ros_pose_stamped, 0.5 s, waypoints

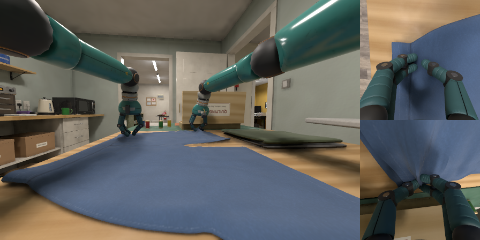R 795 -322 19, 40 2 -92, 17 98 10, 0, tips 0 -8 143, 12 7 144, -12 8 144. L 747 21 22, 29 1 -96, -18 -98 -7, 6, tips 0 11 144, 12 -13 145, -12 -12 146. Base. Camera 174 -27 110, 95 -30 -6, -30 -95 0
right_pose: {position: {x: 0.7950, y: -0.3222, z: 0.0187}, orientation: {x: 0.092, y: 0.975, z: 0.030, w: 0.202}}
right_gripper: {position: 0.0000}
right_thumb: {thumb_x: 0.0000, thumb_y: -0.0083, thumb_z: 0.1426}
right_index: {index_x: 0.0115, index_y: 0.0069, index_z: 0.1435}
right_middle: {middle_x: -0.0115, middle_y: 0.0076, middle_z: 0.1443}
left_pose: {position: {x: 0.7469, y: 0.0207, z: 0.0218}, orientation: {x: -0.985, y: 0.093, z: -0.145, w: 0.021}}
left_gripper: {position: 0.0064}
left_thumb: {thumb_x: 0.0000, thumb_y: 0.0112, thumb_z: 0.1440}
left_index: {index_x: 0.0115, index_y: -0.0127, index_z: 0.1455}
left_middle: {middle_x: -0.0115, middle_y: -0.0120, middle_z: 0.1460}
base: {forward: 0.0000, left: 0.0000, turn_left: 0.000}

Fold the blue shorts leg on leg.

right_pose: {position: {x: 0.7962, y: -0.3186, z: 0.0167}, orientation: {x: 0.089, y: 0.974, z: 0.038, w: 0.204}}
right_thumb: {thumb_x: 0.0000, thumb_y: 0.0136, thumb_z: 0.1296}
right_index: {index_x: 0.0115, index_y: -0.0098, index_z: 0.1358}
right_middle: {middle_x: -0.0115, middle_y: -0.0084, middle_z: 0.1363}
left_pose: {position: {x: 0.7465, y: 0.0172, z: 0.0209}, orientation: {x: -0.985, y: 0.093, z: -0.145, w: 0.025}}
left_gripper: {position: 0.0002}
left_thumb: {thumb_x: 0.0000, thumb_y: 0.0049, thumb_z: 0.1454}
left_index: {index_x: 0.0115, index_y: -0.0058, index_z: 0.1471}
left_middle: {middle_x: -0.0115, middle_y: -0.0045, middle_z: 0.1464}
base: {forward: -0.0001, left: 0.0000, turn_left: 0.000}
